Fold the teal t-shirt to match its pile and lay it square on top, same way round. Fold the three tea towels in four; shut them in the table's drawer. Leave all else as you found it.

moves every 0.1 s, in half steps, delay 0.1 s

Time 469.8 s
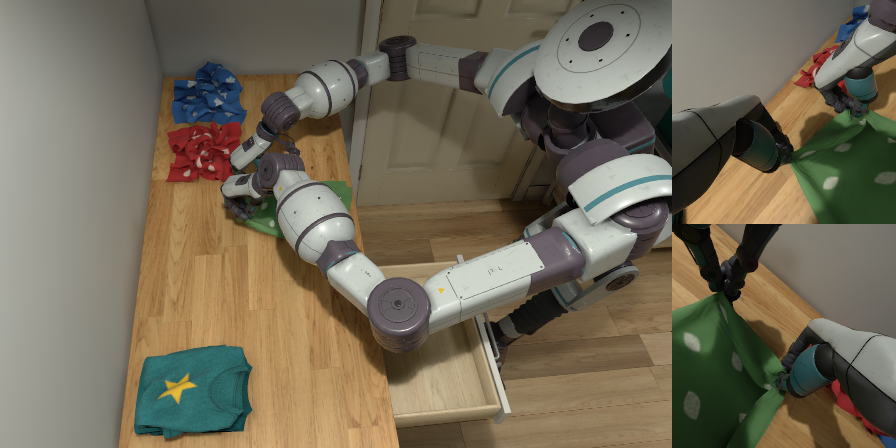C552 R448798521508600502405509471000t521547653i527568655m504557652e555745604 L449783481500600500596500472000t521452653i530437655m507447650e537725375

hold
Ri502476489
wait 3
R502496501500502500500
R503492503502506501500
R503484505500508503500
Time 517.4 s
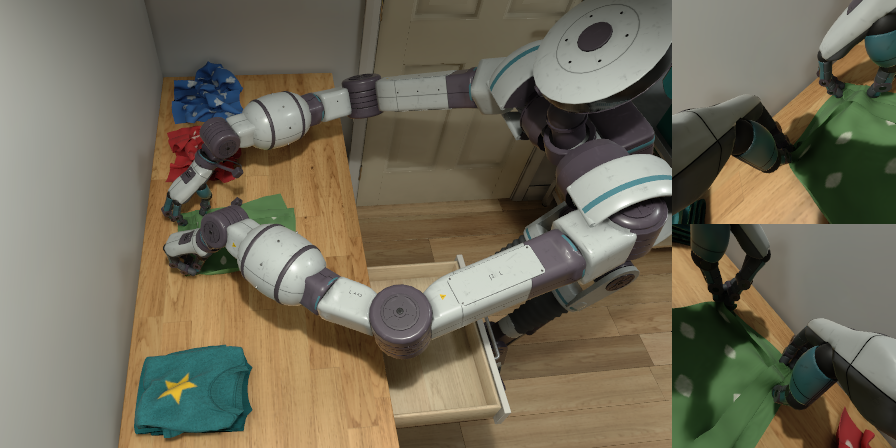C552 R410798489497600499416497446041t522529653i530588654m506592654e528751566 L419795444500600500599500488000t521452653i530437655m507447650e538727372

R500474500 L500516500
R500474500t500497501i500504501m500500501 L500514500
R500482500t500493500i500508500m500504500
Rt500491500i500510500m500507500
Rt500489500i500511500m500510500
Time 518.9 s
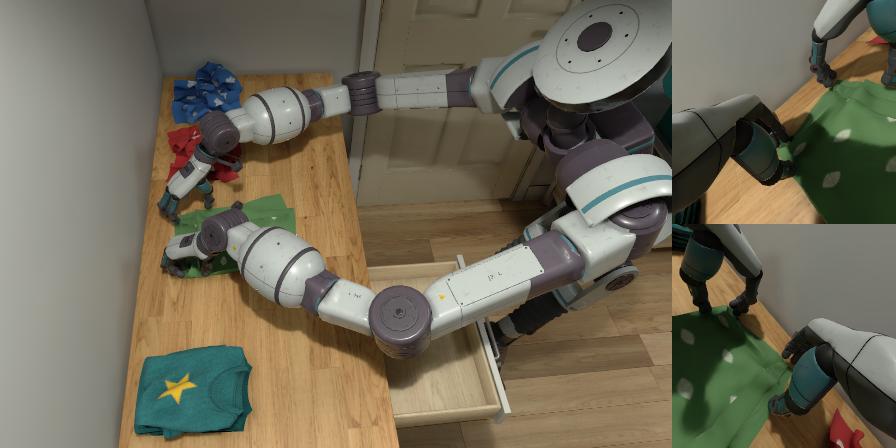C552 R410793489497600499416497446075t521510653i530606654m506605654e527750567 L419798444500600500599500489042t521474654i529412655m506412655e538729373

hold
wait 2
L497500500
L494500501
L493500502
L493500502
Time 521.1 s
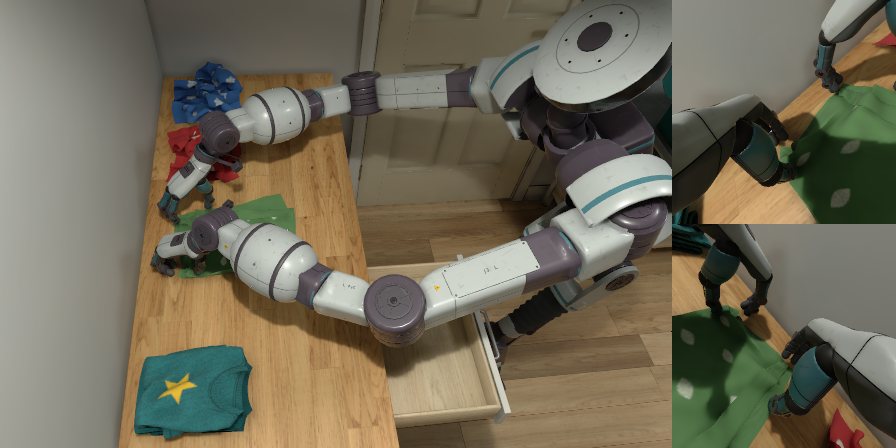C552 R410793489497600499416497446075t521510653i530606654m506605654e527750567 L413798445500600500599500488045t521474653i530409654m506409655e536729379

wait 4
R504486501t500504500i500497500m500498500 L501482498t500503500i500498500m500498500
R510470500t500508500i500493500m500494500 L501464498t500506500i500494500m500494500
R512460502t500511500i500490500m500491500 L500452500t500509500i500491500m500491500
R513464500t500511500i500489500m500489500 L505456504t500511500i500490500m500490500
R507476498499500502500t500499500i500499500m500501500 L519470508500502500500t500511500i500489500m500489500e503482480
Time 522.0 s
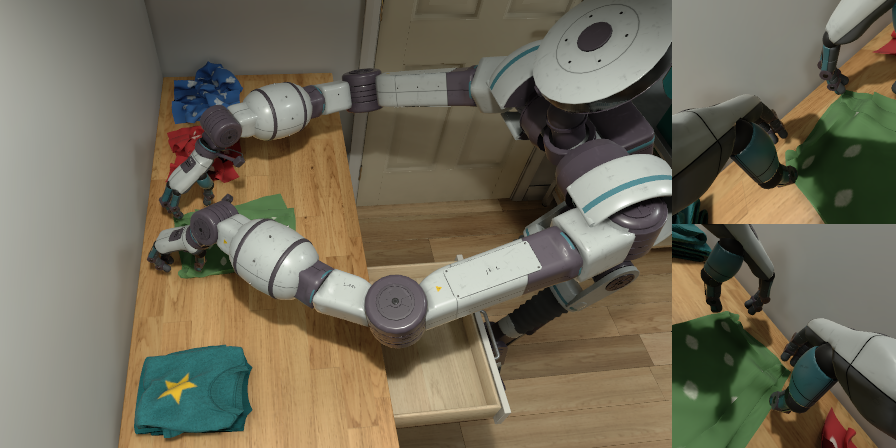C552 R412788489497600499416497446058t521519653i530598654m506598654e528748568 L413791444500600500599500489059t521481653i530402654m506402655e536727377

R502488494497500503500t500507499i500495500m500498500 L537488512t500511500i500489500m500489500e508490468
R499496492496500505500t500499500i500499500m500499500 L549498516500502500500t500511500i500489500m500489500e512496463
R499498492495502506500t500503500i500496500m500495500 L551498516500502500500t500512500i500489500m500489500
R496492492495502506500t500502500i500497500m500495500 L550492517501504498500t500512500i500489500m500489500
R499494492496500505500t500506499i500497500m500499500 L550494517500504497500t500510500i500491500m500490500
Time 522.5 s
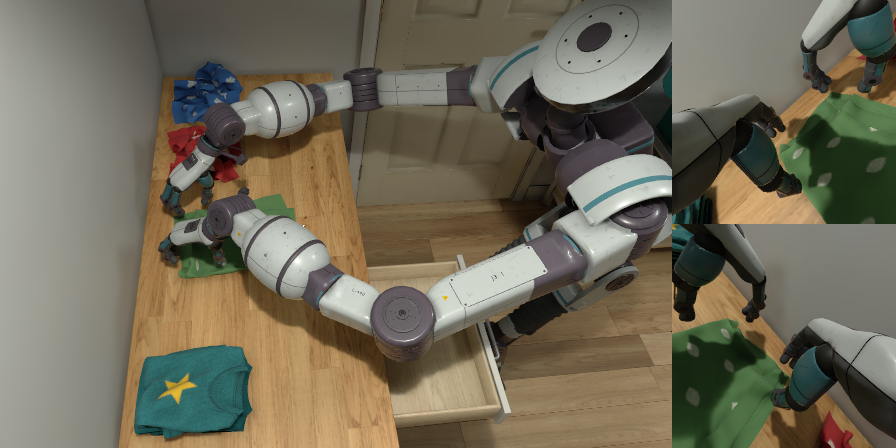C552 R412785487493600496416492447049t521523653i530592654m506593654e528748570 L423788448499600500599501487094t521499653i530384655m506385655e538724370

R499494489496500505500t501519496i500489498m500495498 L550496517
R500496490497500507500t500501500i500500501m500499500 L550498517500502500500i500498500
R499496492497500507500t500507499i500495499m500496499 L549498516500504500500
R498494493495500506500t499491502i500505501m500501501 L549496516e510496478
R499494492496502505500 L550496517500504497500
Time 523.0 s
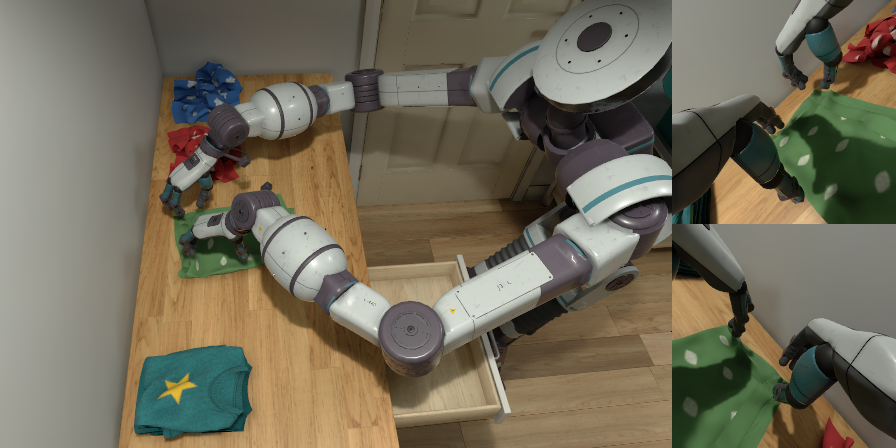C552 R411783485488599493416486447034t522533652i530586654m506589653e530750571 L436787452499600500599501484110t521507653i530377655m506377655e542726363

R499496492496502505500 L546496516
L531498509
R500500497
L500500500
hold
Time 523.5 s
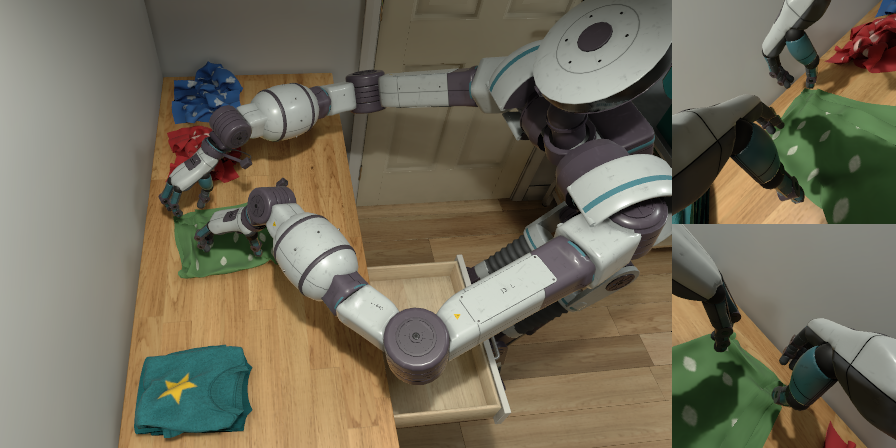C552 R411782483485599491416483448043t521526653i530590655m506590654e530751571 L444786454500600500598500483110t521507653i530377655m506377655e543726359

hold
hold
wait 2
R495518496 L500518503500496500500
R491536492 L499534504502492501500
R490548490 L499546507502488501500
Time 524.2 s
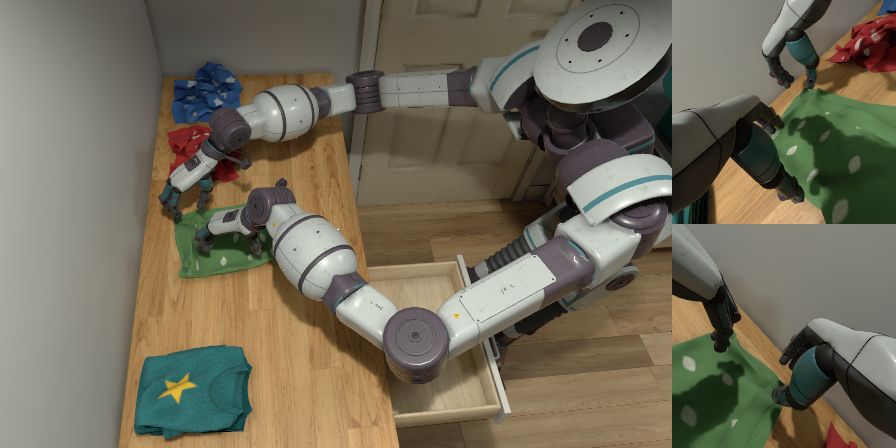C552 R411784483485599491416483448043t521526653i530590655m506590654e530751570 L444788455500600500599500484110t521507653i530377655m506377655e543726360

R490546490 L496542505500488503500e500520513
R492546488 L499542504499490502500e499518514
R493542489 L499538504499490502500e500518513
R495526493 L500526503
hold
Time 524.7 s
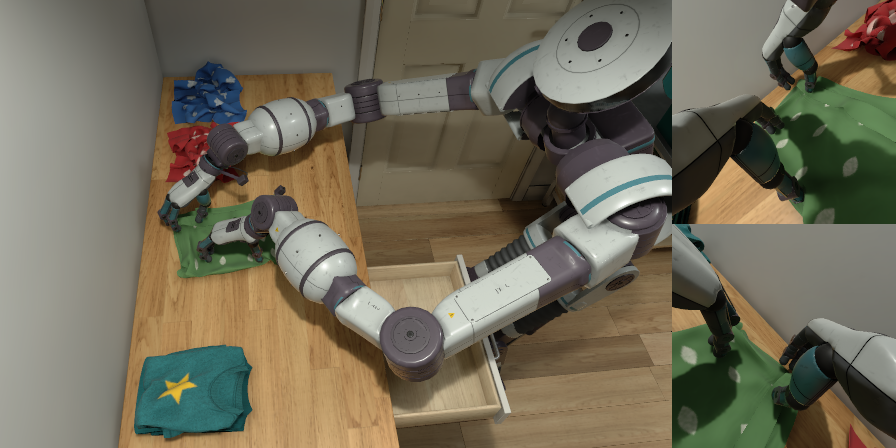C552 R409795480486599491416483448043t521526653i530590655m506590654e530755566 L443798456499600500600501493110t521507653i530377655m506377655e543732363

hold
Rt501499500
hold
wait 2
L500502500
L500506500
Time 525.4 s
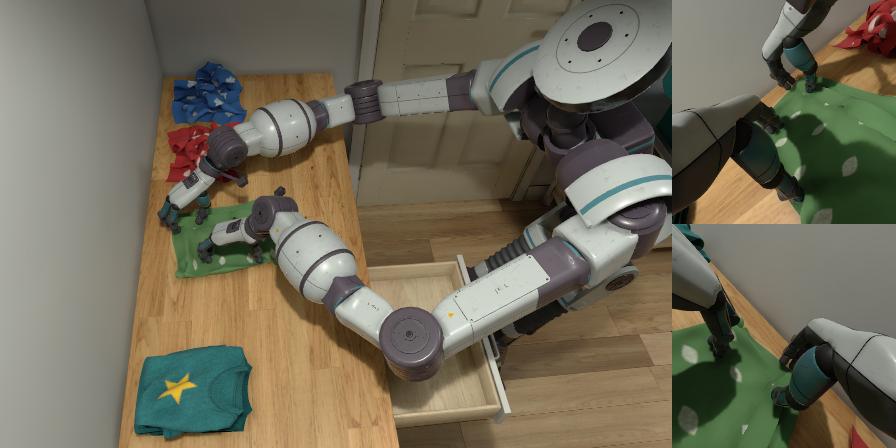C552 R408796480485599491416483448044t522526653i530590655m506590654e530756565 L443799456499600500600501494110t521507653i530377655m506377655e543733363

L500510500
L500510500
L500510500
L500512500
Lt501500500
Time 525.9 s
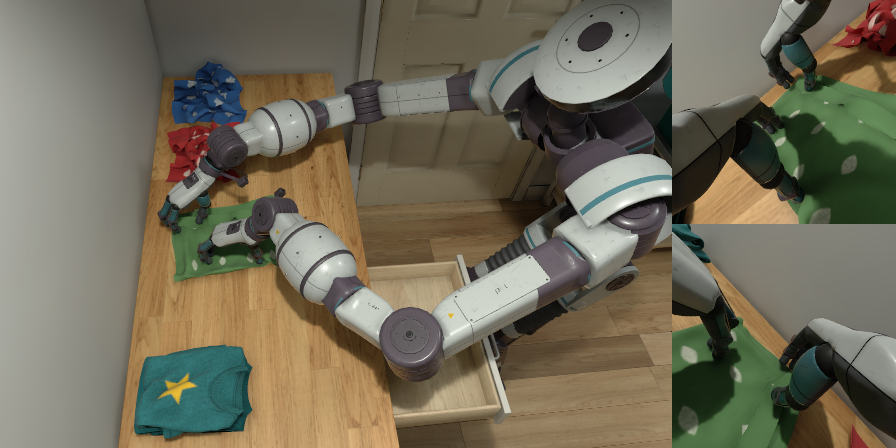C552 R408796480485599491416483448044t522526653i530590655m506590654e530756565 L443800456499600500600501494110t521507653i530377655m506377655e544733364

L500510500
hold
R497502500
Lm501500500
hold
Lt502499500
R500506500
R498510499499498502500 Lm500501500
R498512499
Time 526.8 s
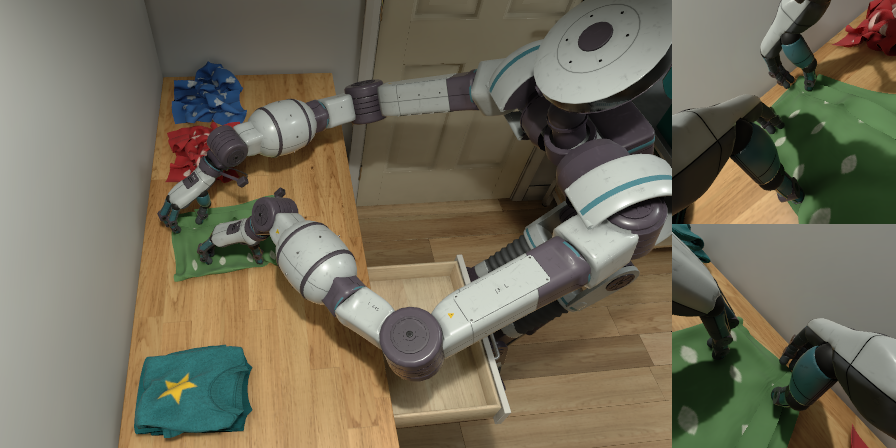C552 R408796480485599491416483448044t522526653i530590655m506590654e530756565 L443800456499600500600501494111t521508653i530377655m506376654e543734364

R497508500500500500500 Lt502499501
Rt499501500
hold
R500506500
L500512500
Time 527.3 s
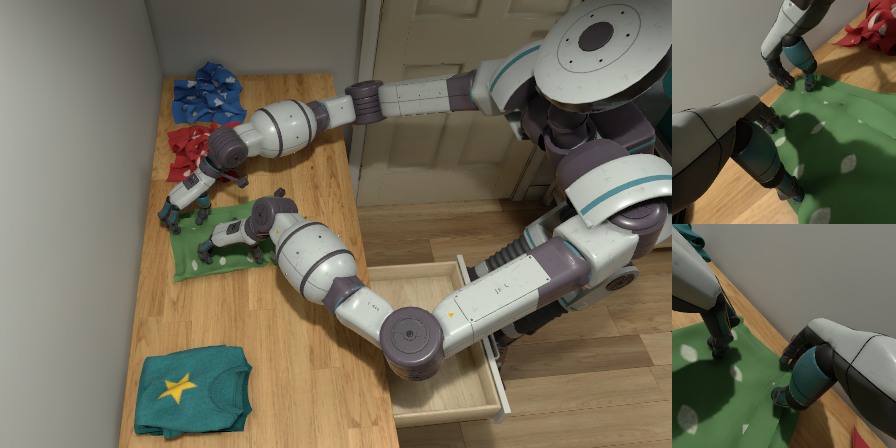C552 R408797480485598491417482448044t522526653i530590655m506590654e530756565 L443800456499600500600501494110t521507654i530377655m506377654e543734364

Lm500501501
L500510500
hold
Rt500499500
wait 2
R497506503t500499501 Lt503499500
R495506509
R495506516
R494506521
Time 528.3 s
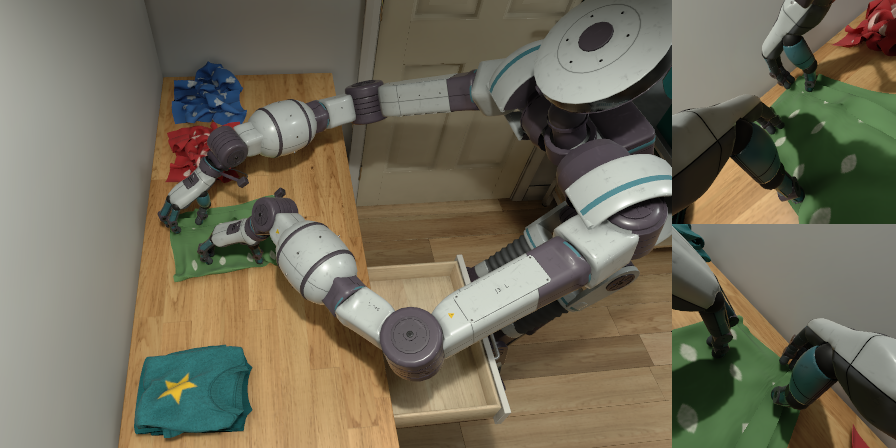C552 R408797481485598491417482448043t522526654i530590655m506590654e530756565 L443800456499600500600501494110t522507653i530377655m506377655e543734364

R492508522 Lt502499500
R492508522
R492508522t498498500
R491508524 L500510500500498500500
R491508524t496497499 Lt502499501m500500499
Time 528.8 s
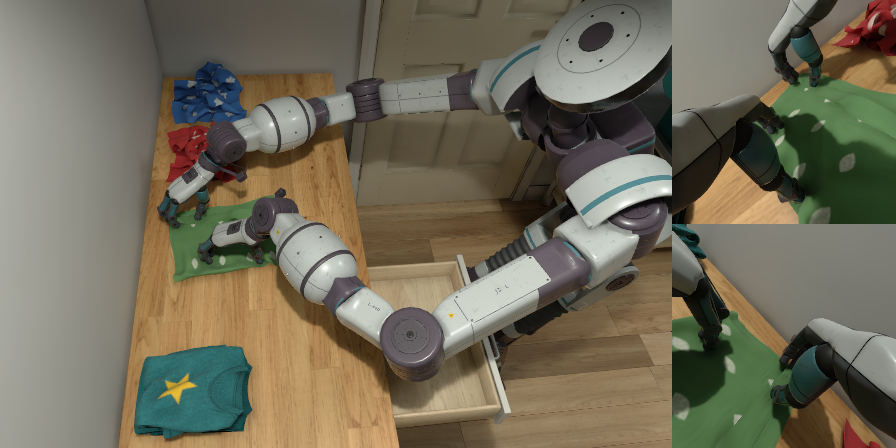C552 R407797485485598491416482448042t523527654i530590655m506590654e531756567 L443800456498600500600502494110t522508653i530377655m506377655e544734364

R491508524 L500512500
R491508524t495495500 L498512499t502499501m499501500
R491508524
R491508524t495495500
R491508524
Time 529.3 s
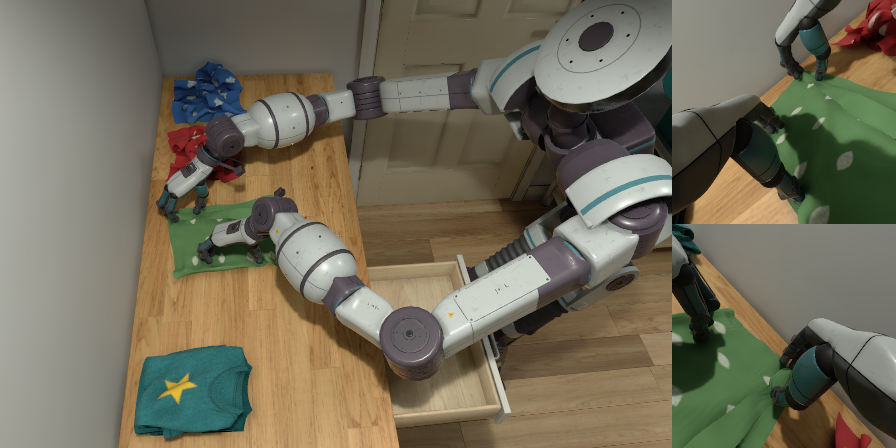C552 R405797490485598491416482448044t522526653i530590655m506590654e531755568 L443800456499600500600501494110t521507654i530377655m506377654e543734364

R492506522t496497500
R491506524
R492506522t500500501i500499500
R492506522t502507500i500496500m500498500 L500512500m499500501
R492506522t502512498i500492498m500496499 Lt502500500
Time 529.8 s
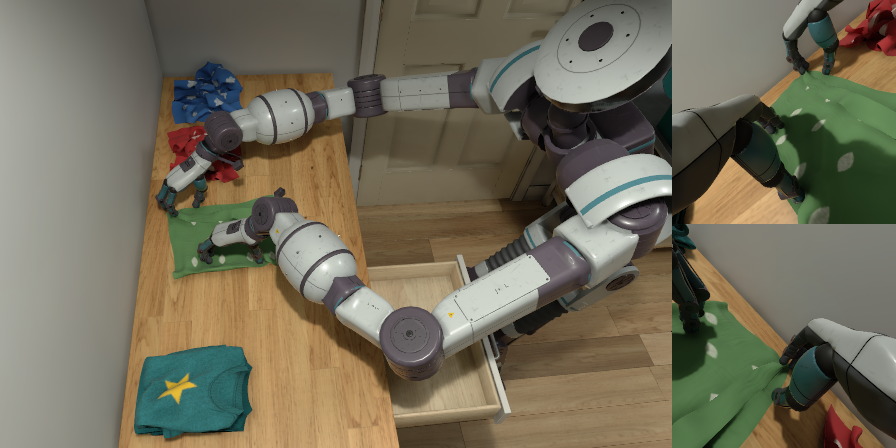C552 R403797495485598490416482448044t522525653i530589655m506590654e532754570 L443800456499600500600501494110t521507654i530377655m506377654e543734364

R491506521t500511498i500492498m500496499
R492506519t499505499i500496499m500497500
Rt499491502i500508502m500503501 Lt502499500
L501510498
R498502499t499490501
